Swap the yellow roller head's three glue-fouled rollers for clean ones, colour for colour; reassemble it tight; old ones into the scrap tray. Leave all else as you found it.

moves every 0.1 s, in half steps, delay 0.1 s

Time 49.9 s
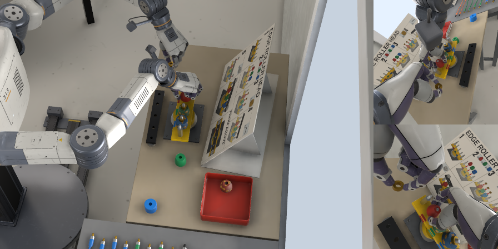C557 R491916549500600500595500532032t516522624i524569625m507569626r490543556l478542551e426863469 L479904574500600500436500577006t515468624i516440625m507455563r490457556l478458551e407876647

R500510500
R500510500
R500510500
R500512500
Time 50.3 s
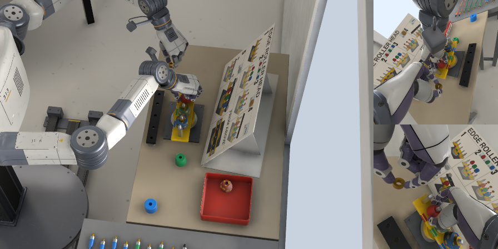C557 R491918549500600500595500532032t516522624i524569625m507569626r490543556l478542551e426864469 L479904574500600500436500577006t515468624i516440625m507455563r490457556l478458551e407876647

R500512500
R500508500
R500504500
hold
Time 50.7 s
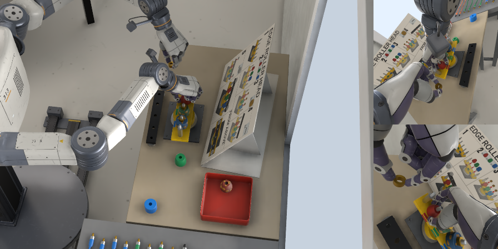C557 R491919549500600500595500532032t516522624i524569625m507569625r490543556l478542551e426865469 L479904574500600500436500577006t515468624i516440625m507455563r490457556l478458551e407876647

hold
R500500500t500506499i499497499m500497499
R500498500t500499500i500499500m500499500
Rt500498500i500502500m500502500
R500496500t500496500i500504500m500504500
R500484500t500494500i500509500m500509500r500499502l500499501
R500470500t500495500i500507500m500507500r500499504l500499503
R500450500t500498500l500499503
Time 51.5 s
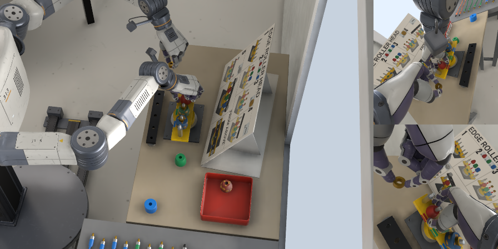C557 R491916549500600500595500532047t516516625i524577626m507577626r490542558l478541552e426864469 L479904574500600500436500577006t515468624i516440625m507455563r490457556l478458551e407876647

R499434498r500499506l501499506
R493428488500498500500
R483434472500494500500t499501500i499500500r500499505l501499504 L501498498
R467458442500486500500m500499500r500500502 L506496487500496500500
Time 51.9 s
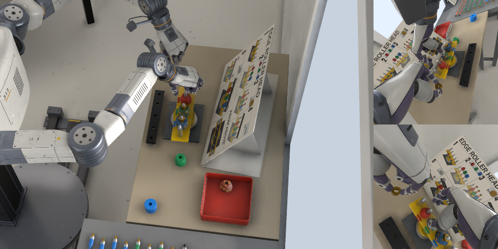C557 R490903547500600500594500533047t515516624i524578625m507578626r490540564l479540558e425857465 L479904574500600500436500577006t515468624i516440625m507455563r490457556l478458551e407876647

R454488416500478500500r500500502 L512494472500490500500
R445508401500474500500 L522492452500484500500t502492498i501507498
R445514401499474502500 L532486434501478498500
R448514412499478502500 L539482422501474498500
